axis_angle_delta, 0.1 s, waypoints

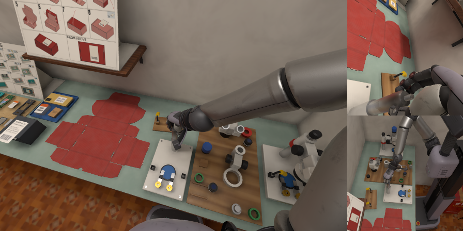R 407 25 197, 0 0 -100, 73 68 0, 18, tips 12 23 104, 21 53 105, 5 53 105, -9 34 50. Base. Camera 124 4 682, 59 5 -81, 8 -100 0

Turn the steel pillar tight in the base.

position: -0.1 0.0 0.1; rotation: 0.00 0.00 -1.00 34.7; gripper: 0.3; thumb: 0.4 1.7 -0.5; index: -0.1 -0.8 -0.3; middle: 0.0 -0.8 -0.3; ring: 0.0 0.0 0.0
base: 0.0 0.0 0.1
